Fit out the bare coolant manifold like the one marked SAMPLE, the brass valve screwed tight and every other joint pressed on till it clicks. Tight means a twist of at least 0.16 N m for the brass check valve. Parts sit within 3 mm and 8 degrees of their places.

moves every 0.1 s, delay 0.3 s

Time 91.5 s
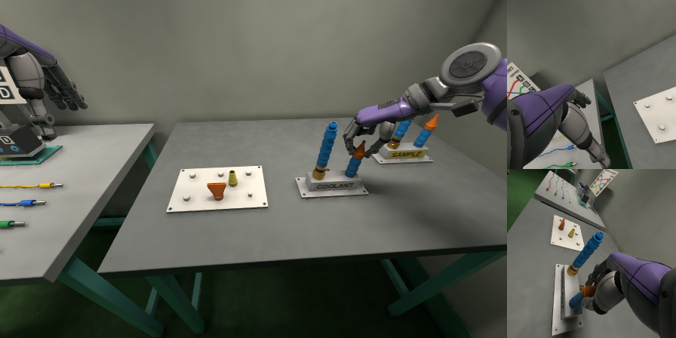C540 R565567349498600502412497548018t515529624i523563625m506562624r490543556e616528272 L419533325500600500530500405096t515512623i521394624m504394625r487393622e389524250

R501505500
R501502500
R501499500
R501498499
R501498499
hold
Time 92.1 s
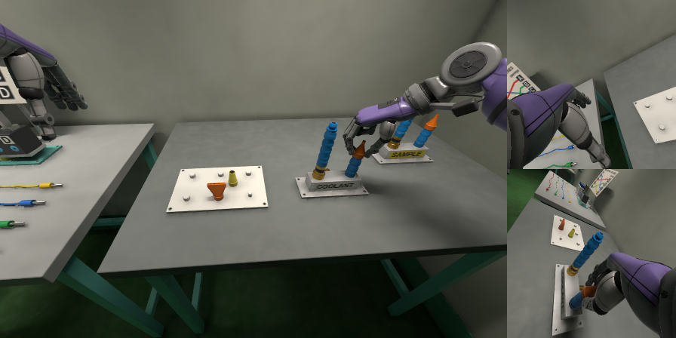C540 R565567349498600501412498548018t515529624i523564625m506562625r490543556e616528272 L419533325500600500530500405096t515512623i521394624m504394625r487393622e389524250

hold
Rt501513496i499493498m500493497
Rt500499500i500499500m500499500
Ri500501500m500501500
Rt500499500i500501500m500501500
Rt500498500i500502500m500501500
Rt500497500i500502500m500502500
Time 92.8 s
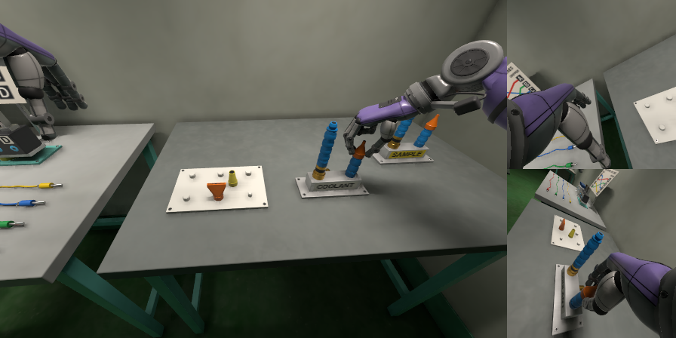C540 R565566349498600501412498548022t515528624i524566625m506565626r490543556e616528271 L419533325500600500530500405096t515512623i521394624m504394625r487393622e389524250

R500500500t500493500i500508499m500509499r500499504
Ri500507500m500510499r500498506
Ri500504500m500506499r500498506
Rm500501500r500499505
Ri500499500r500500504
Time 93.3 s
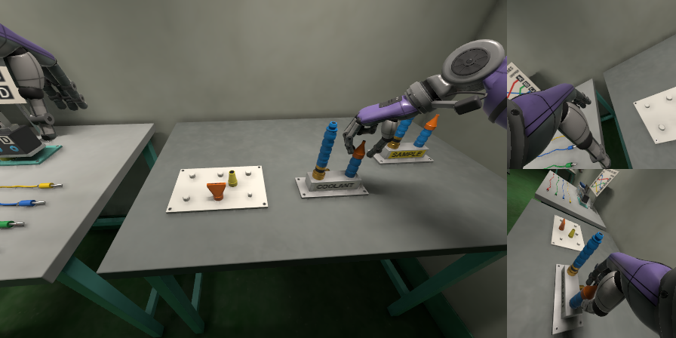C540 R566566349498600501412498548033t515523624i524572625m506571625r490542559e616528272 L419533325500600500530500405096t515512623i521394624m504394625r487393622e389524250

hold
Rm500499500
hold
hold
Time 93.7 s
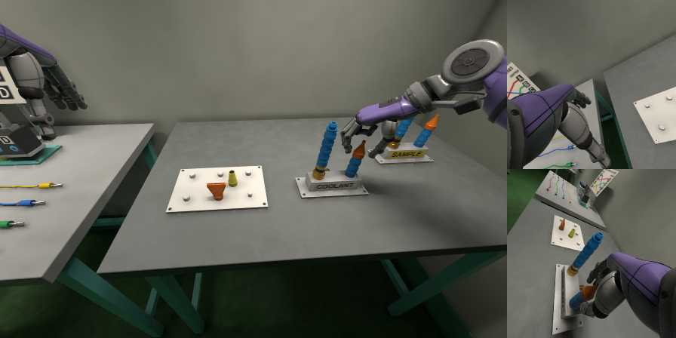C540 R565566349498600501412498548038t515520624i524573625m506573625r490541566e616528272 L419533325500600500530500405096t515512623i521394624m504394625r487393622e389524250

hold
R499495498500501500500
R498485493500503500500
R494482482500506500500
R489489467500510500500
R483497456500513500500
R479502452499514500500e511513468
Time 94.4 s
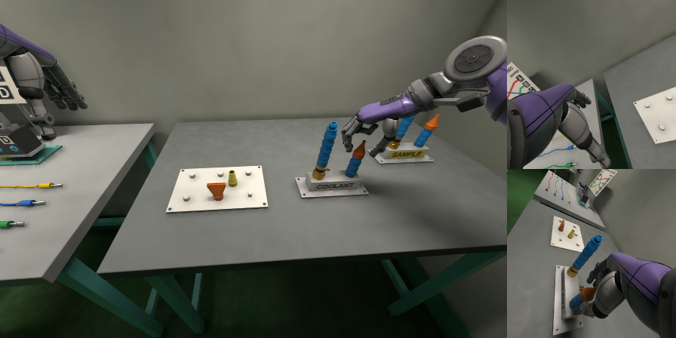C540 R564562345498600501414498552038t515520624i524573625m506573625r490541566e617528269 L419533325500600500530500405096t515512623i521394624m504394625r487393622e389524250

R470504457499515500500e507510480 Le501502501
R460506468499516500500
R451507482499517500500
R447508496499516501500
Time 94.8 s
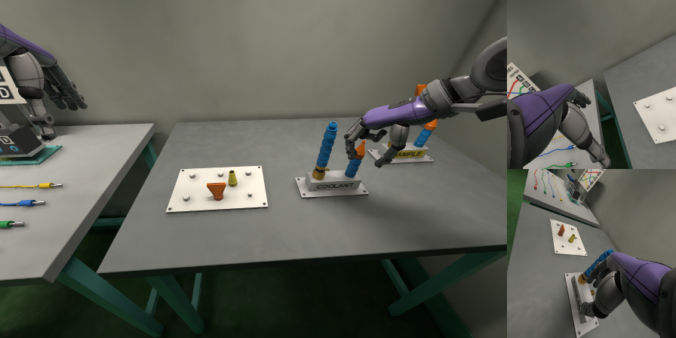C540 R556561327499600501426499568038t515520624i524573625m506573625r490541566e621532257 L419532325500600500530500405096t515512623i521394624m504394625r487393622e389524250

R445508505499515501500e477480549
R445507509500514501500e469476554
R445507511500514500500
R447508511500514500500
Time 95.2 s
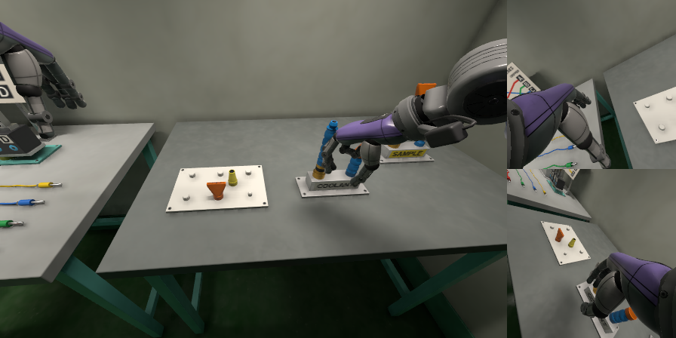C540 R538564323500600501441499581038t515520624i524573625m506573625r490541566e616527270 L419532325500600500530500405096t515512623i521394624m504394625r487393622e389524250

R445507511500514500500
R445507511500514501500e442485547
R445507511500514501500e440486540
R447507511500513500500
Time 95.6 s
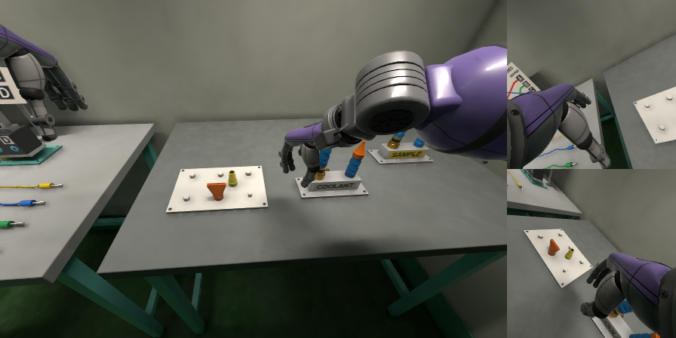C540 R513568328500600500460500592038t515520624i524573625m506573625r490541566e598520293 L419533325500600500530500405096t515512623i521394624m504394625r487393622e389524250

R449507510500513500500
R453508509500512500500
R460508508501511500500
R467509507501509500500
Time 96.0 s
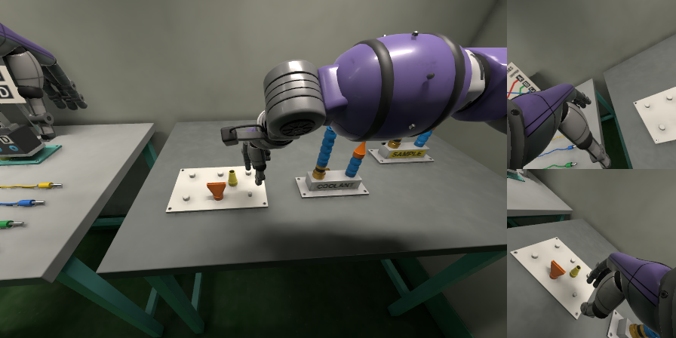C540 R491570333500600499479501598038t515520624i524573625m506573625r490541566e572515308 L419532325500600500530500405096t515512623i521394624m504394625r487393622e389524250

R476509505501506500500e469502505
R485509503500504500500e482502503
R492507502e490501501 Le500502500
R497505501500501501500
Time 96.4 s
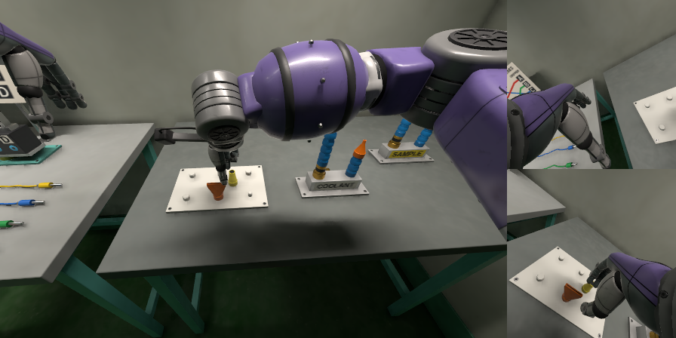C540 R478574335500600500491500600038t515520624i524573625m506573625r490541566e554516312 L419532325500600500530500405096t515512623i521394624m504394625r487393622e389524250

hold
hold
hold
hold
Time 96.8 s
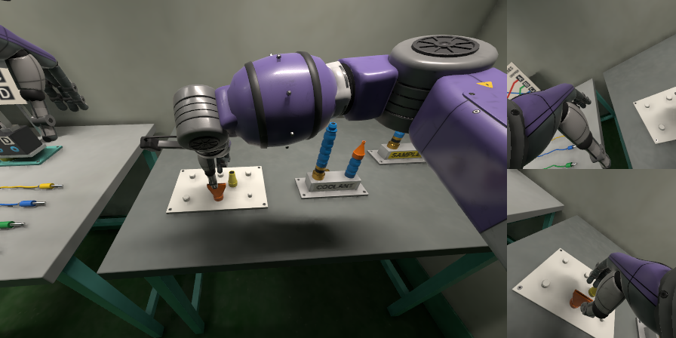C540 R475577336500600500494500600038t515520624i524573625m506573625r490541566e552517313 L419533325500600500530500405096t515512623i521394624m504394625r487393622e389525250

R500507501500499500500t500502500i500498500m500498500
R500513501500498500500t500504500i500496500m500496500
R500516501i500496500m500496500
R500515501t500503500i500496500m500496500
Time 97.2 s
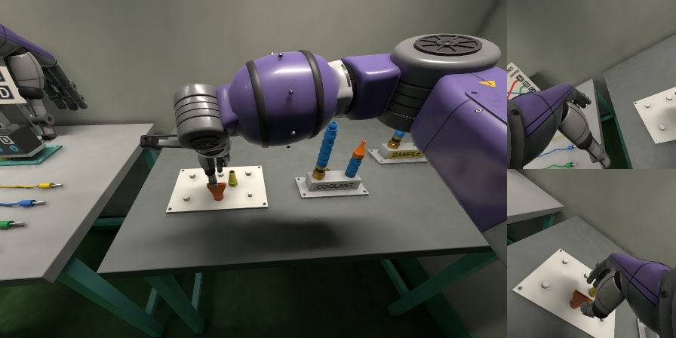C540 R475578336500600500493500600036t515521624i524572625m506572625r490541566e552518313 L419533325500600500530500405096t515512623i521394624m504394625r487393622e389525250

R500513500t500503500i500497500m500497500
R500509500
Rt500505499i500497499m500498499
Rt500500501i500499500m500499500
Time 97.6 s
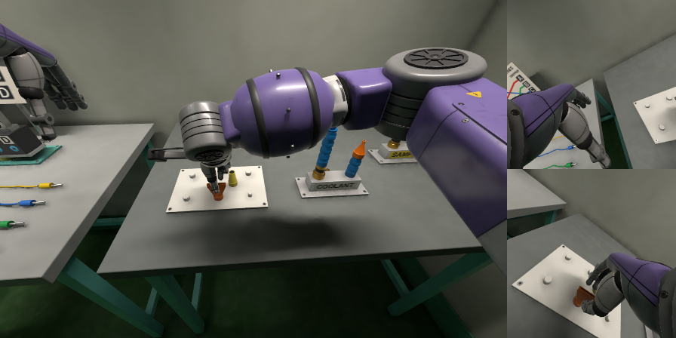C540 R475583337500600500492500600027t515525624i524568625m506568625r490541566e552521313 L419533325500600500530500405096t515512623i521394624m504394625r487393622e389525250

R500500500t500504500i500498500m500498500
Rt501514496i499493498m500493498r500500498
Rt500502500i500499500m500499500r500499500
Rt500500501i500498501m500497501r500500501
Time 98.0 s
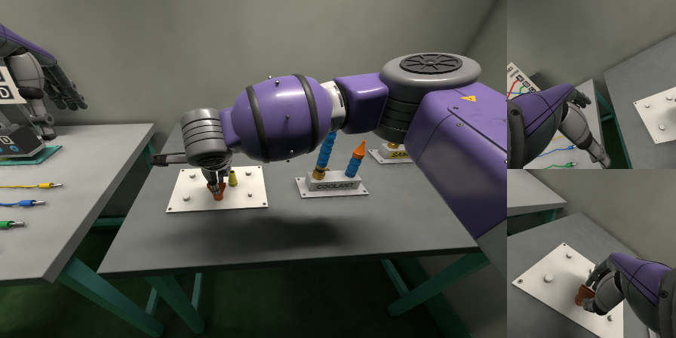C540 R475584337500600500492500600021t515529624i524565625m506565625r490541566e552522313 L419533325500600500530500405096t515512623i521394624m504394625r487393622e389525250

Rt499493502
Ri500496501m500496501
Ri500495500m500496500
Ri500494500m500495500
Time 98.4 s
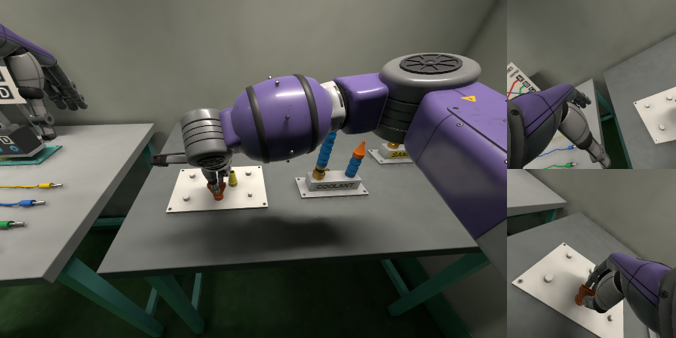C540 R475585337500600500492500600015t515531624i523562625m506562625r490540566e552522313 L419533325500600500530500405096t515512623i521394624m504394625r487393622e389525250

Ri500494500m500495500
Ri500494500m500495500
Rt500502500i500498499m500499500
Rt501511498i499495498m500497498r500500499
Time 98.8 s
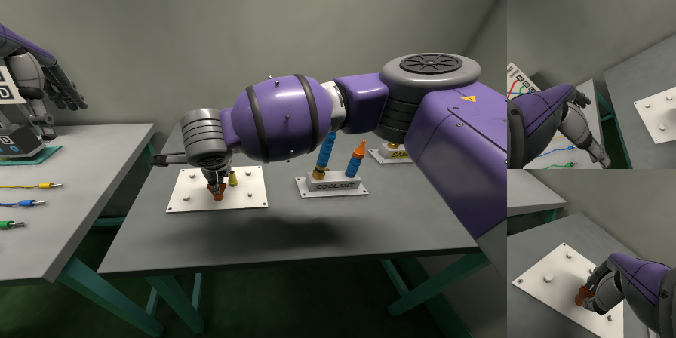C540 R475584337500600500492500600012t515529624i524556626m506556625r490541566e552522313 L419533325500600500530500405096t515512623i521394624m504394625r487393622e389525250

Rt502520494i498492496m500493495r500500497
Rt503524491i497488495m499489494
Rr500500497
Rt502523492i497486495m499488495r500500497
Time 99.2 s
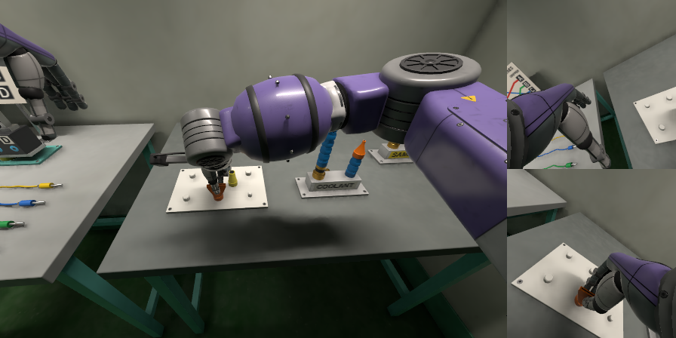C540 R475584337500600500492500600008t515531624i524554626m506555625r490541565e552522313 L419533325500600500530500405096t515512623i521394624m504394625r487393622e389525250

Ri497486494r500500497
Rr500500497
hold
R500498499m499489494r500501497
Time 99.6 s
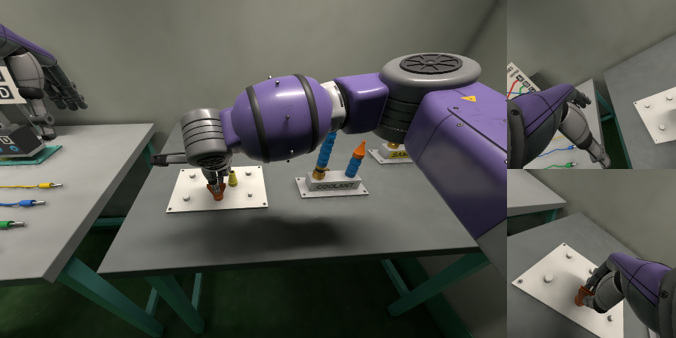C540 R475584337499600500492500600007t515532624i524554626m506554625r490541561e552522313 L419533325500600500530500405096t515512623i521394624m504394625r487393622e389525250

R500488499
R501475500
R505461501i497488495r500501498e508478496
R510453502e512474494
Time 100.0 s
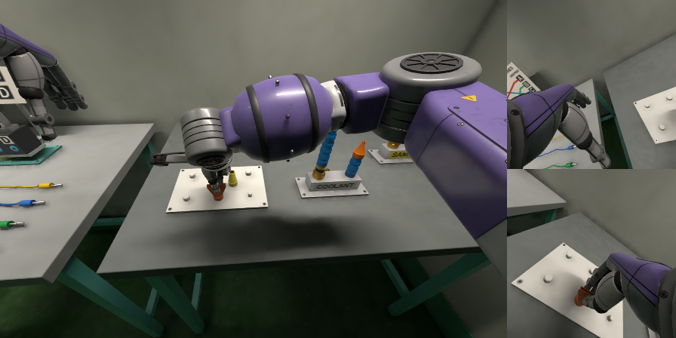C540 R475581336500600500492500600007t514531624i523553625m507554625r490542557e552521313 L419533325500600500530500405096t515512623i521394624m504394625r487393622e389525250

R521451504e522473491
R531457505
R540460507
R546468508
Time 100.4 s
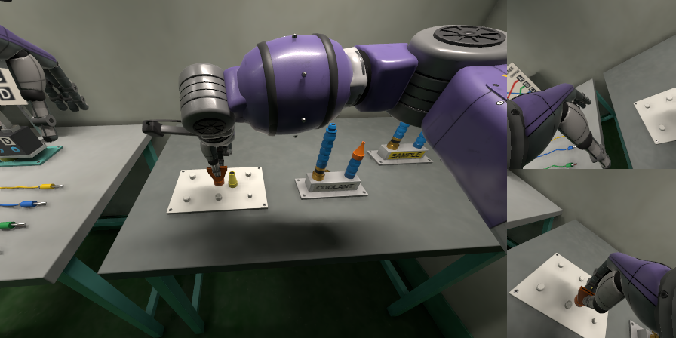C540 R479566337500600500492500600007t514532624i522553626m507554625r490542556e557512311 L419533325500600500530500405096t515512623i521394624m504394625r487393622e389525250

R550474509
R551475509500501499500e543497481
R552475508e541496478
R551475508
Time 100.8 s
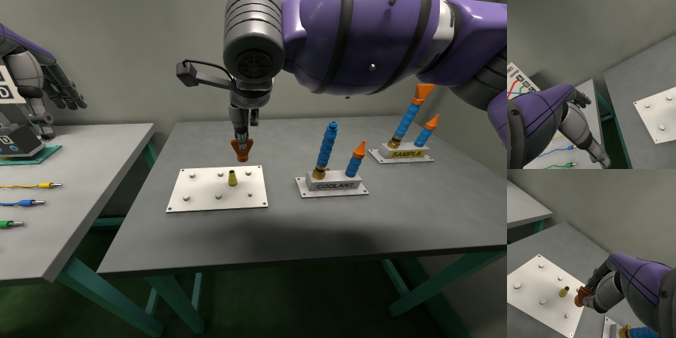C540 R497551340499600500492500600007t514532624i522554626m507554625r490542556e575508305 L419533325500600500530500405096t515512623i521394624m504394625r487393622e389525250

R550476508
R549476509
R548477509
R544480507
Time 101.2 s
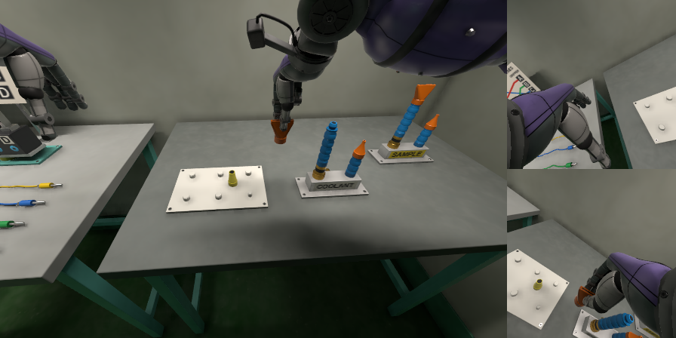C540 R518541344500600500492500600007t514532624i522554626m507554625r490542556e591509296 L419533325500600500530500405096t515512623i521394624m504394625r487393622e389525250

R538484506
R531489505
R522496504
R514501503
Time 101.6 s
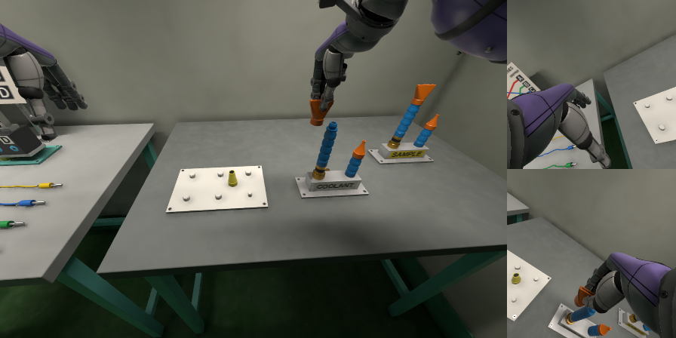C540 R536533347500600500492500600007t514532624i522554626m507554625r490542556e601512289 L419533325500600500530500405096t515512623i521394624m504394625r487393622e389525250

R507503501500501499500
R502502500
hold
hold
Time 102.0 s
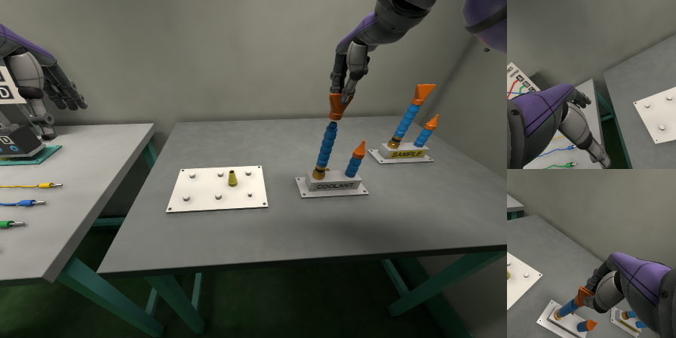C540 R543532348500600500493500600007t514532624i522554626m507554625r490542556e604514286 L419533325500600500530500405096t515512623i521394624m504394625r487393622e389525250

hold
hold
Ri499489495m498488493r499501500
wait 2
R499502502499500500500t503527490i497488495
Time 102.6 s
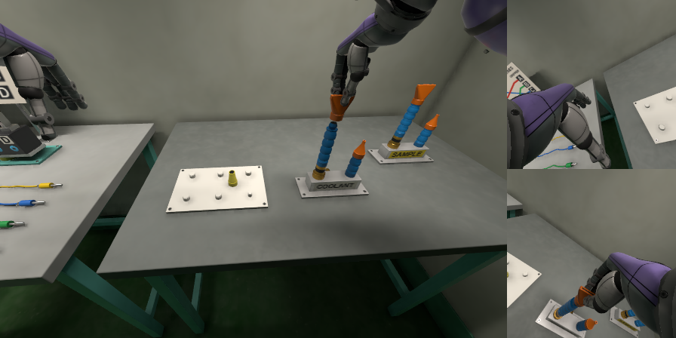C540 R543533348501600500493500600007t514532624i524553625m505554625r490543556e604514286 L419533325500600500530500405096t515512623i521394624m504394625r487393622e389525250

R499505503497501500500t503527489
R499506502497501500500
R500506501498501500500t503527489i497487495
R500505501
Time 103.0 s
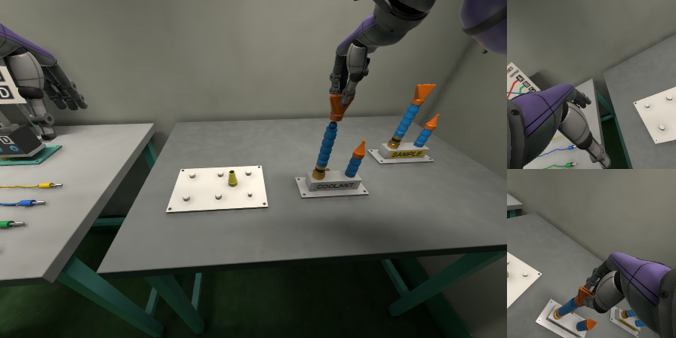C540 R543534348501600497494503600006t514532624i524554626m504554625r489543556e603513287 L419533325500600500530500405096t515512623i521394624m504394625r487393622e389525250

R500506500
R500506500
R500506500
R500508500
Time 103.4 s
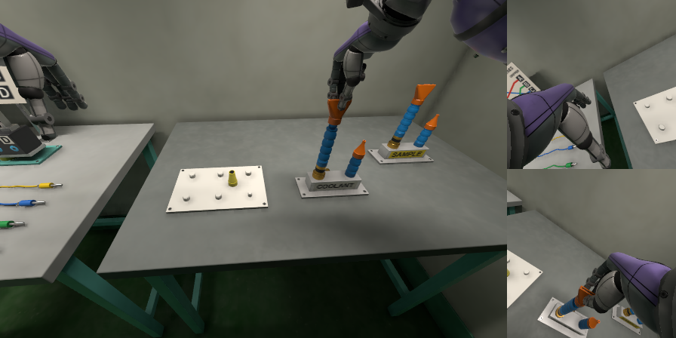C540 R542536348501600497495503600006t514532624i524554626m504554625r489543556e603514287 L419533325500600500530500405096t515512623i521394624m504394625r487393622e389525250

R500510500
R500511500499500500500
R500512500
R501513500
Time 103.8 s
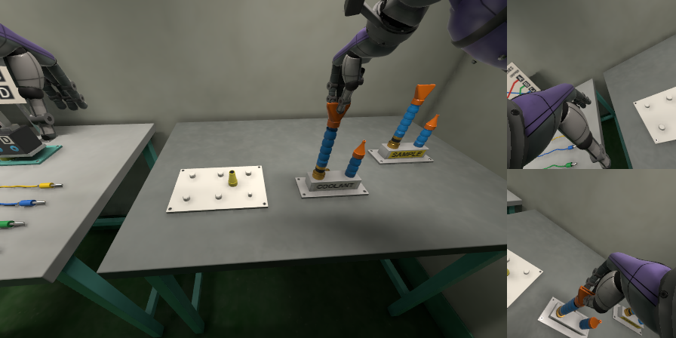C540 R542537349500600497495503600006t514532624i524554626m504554625r489543556e603515287 L419533325500600500530500405096t515512623i521394624m504394625r487393622e389525250

R501514500
Rt504528489i496486494
hold
hold
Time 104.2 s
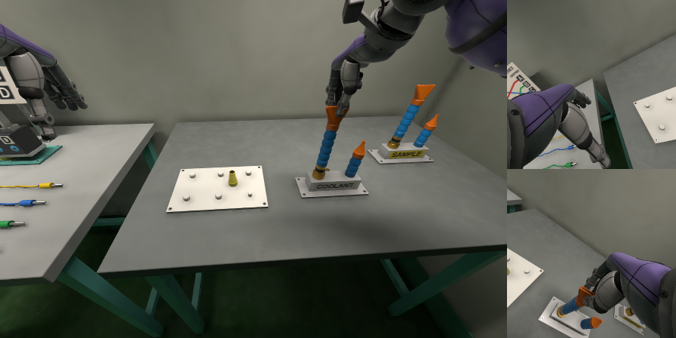C540 R542539349500600497495503600007t514532624i524553626m504554624r489543556e604516287 L419533325500600500530500405096t515512623i521394624m504394625r487393622e389525250

R500506500
R500503500
R500500501
R500498500
R500498500
hold
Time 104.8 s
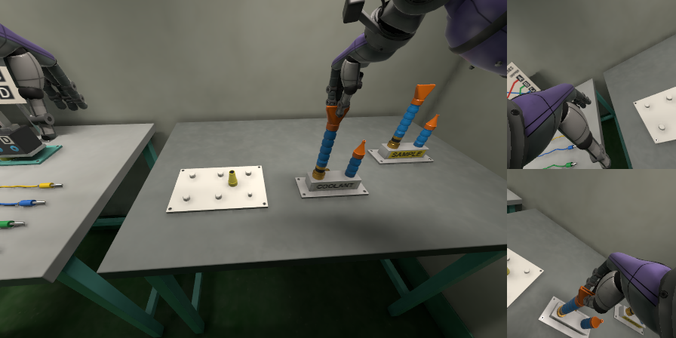C540 R542539348500600496495504600006t514532624i524553626m504554625r489543556e603515287 L419533325500600500530500405096t515512623i521394624m504394625r487393622e389525250

hold
Rt502514496i498493497m501494497
R500499500t499500500i500499500m500499500
Rt500499500i500501500m500501500
Rt500499500i500502500m499502500
Rt500499499i500502499m499502499
Rt500498500i500503500m499503500
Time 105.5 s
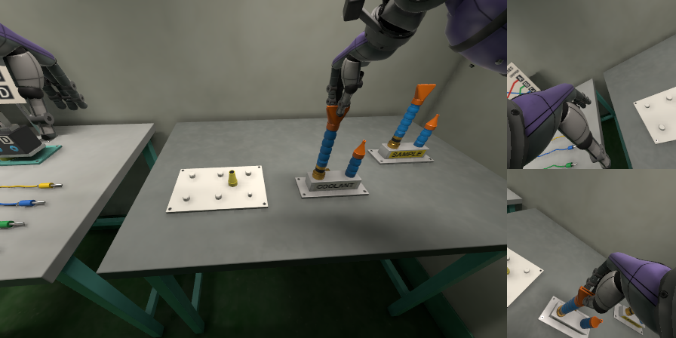C540 R543538348500600496495504600010t514530624i524554626m504555625r489543556e603515287 L419533325500600500530500405096t515512623i521394624m504394625r487393622e389525250

Rt500493500i500512500m500510500r500498504
Rt501489500i500516500m502515501r501497506
Rt501485500i500518499m502518500r501497507
Rt501487500i500515500m502516500r500499506
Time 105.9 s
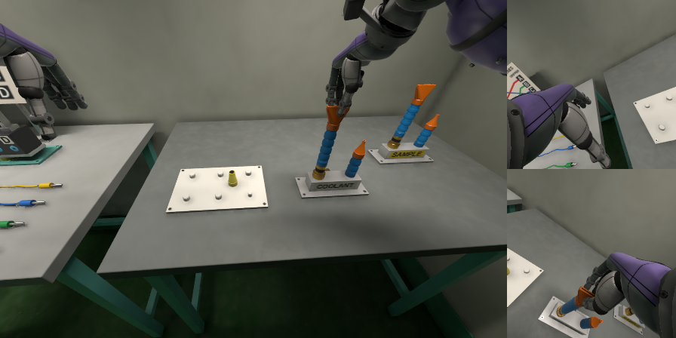C540 R543538348500600496495504600014t514528624i524558626m503558625r489543556e603515287 L419533325500600500530500405096t515512623i521394624m504394625r487393622e389525250

Rt500493500r500500504
Rt500499500
Rr500500501
hold
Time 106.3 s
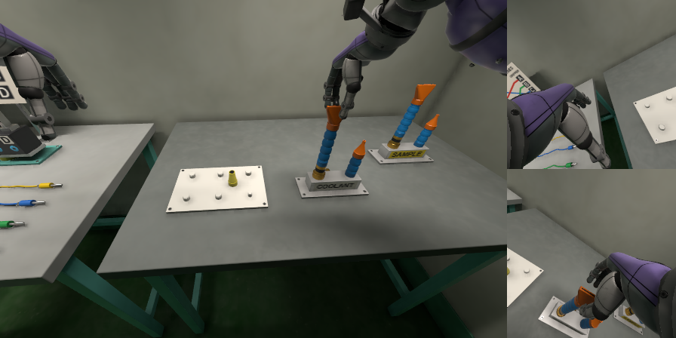C540 R543538348500600496495504600053t515511624i524580626m506580625r490540565e603515287 L419533325500600500530500405096t515512623i521394624m504394625r487393622e389525250

hold
R500501500
hold
hold
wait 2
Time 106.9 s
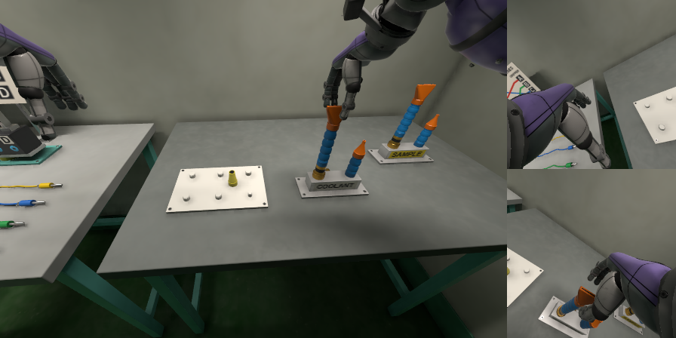C540 R542539348501600496495504600053t515512624i524581626m506581625r490540566e603515287 L419533325500600500530500405096t515512623i521394624m504394625r487393622e389525250

R500494500
R500483500
R500472496500498500500
R500466489500495500500
R501470479501491500500
R501482468502486500500
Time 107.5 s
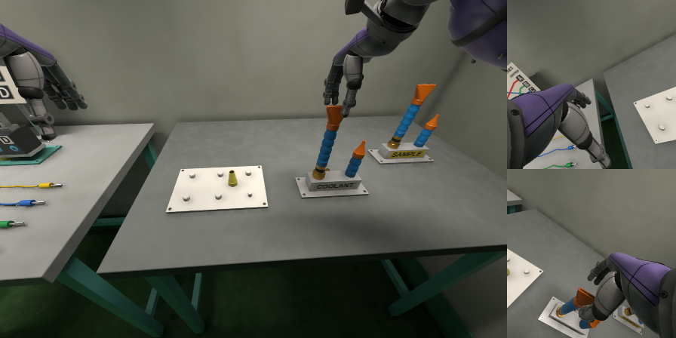C540 R542532348500600496494504600053t515513624i524581626m506581625r490540566e602513287 L419533325500600500530500405096t515512623i521394624m504394625r487393622e389525250

R502491462502483500500
R502495463501483501500
R501495468500485501500
R501496473500487501500
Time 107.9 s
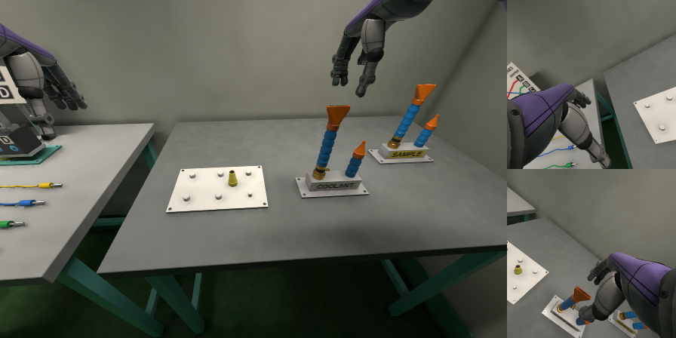C540 R543524338501600498479502598053t515513624i524581626m506581625r490540566e606513283 L419533325500600500530500405096t515512623i521394624m504394625r487393622e389525250

R501497479500490500500
R501498483500493500500e504506496
R500499489500495500500e502506499
hold
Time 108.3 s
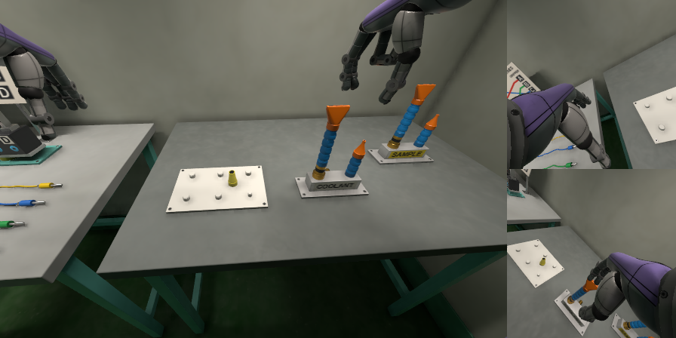C540 R543522325500600500459500591053t515513624i524581626m506581625r490540566e610516278 L419533325500600500530500405096t515512623i521394624m504394625r487393622e389525250

hold
hold
hold
hold
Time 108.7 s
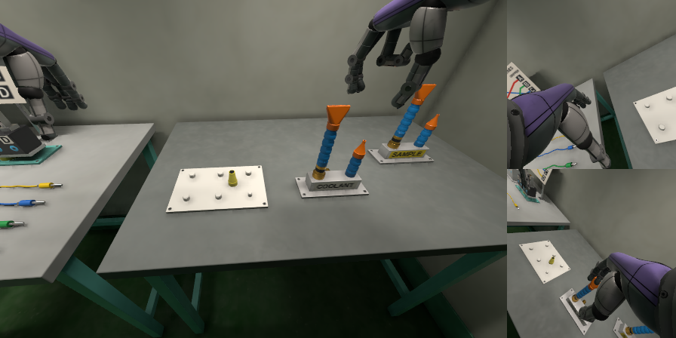C540 R543522322500600500455500589053t515513624i524581626m506581625r490540566e611517277 L419533325500600500530500405096t515512623i521394624m504394625r487393622e389525250

hold
hold
hold
hold
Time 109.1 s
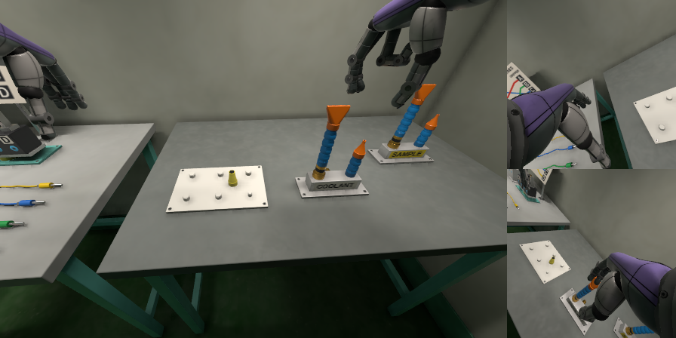C540 R543522322500600500455500589053t515513624i524581626m506581625r490540566e611517277 L419533325500600500530500405096t515512623i521394624m504394625r487393622e389525250

hold
hold
hold
hold
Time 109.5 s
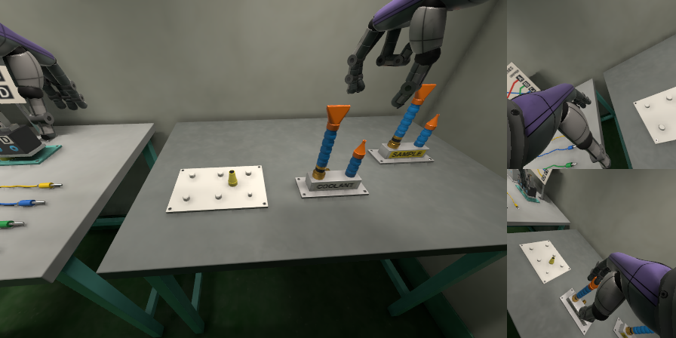C540 R543522322500600500455500589053t515513624i524581626m506581625r490540566e611517277 L419533325500600500530500405096t515512623i521394624m504394625r487393622e389525250

done
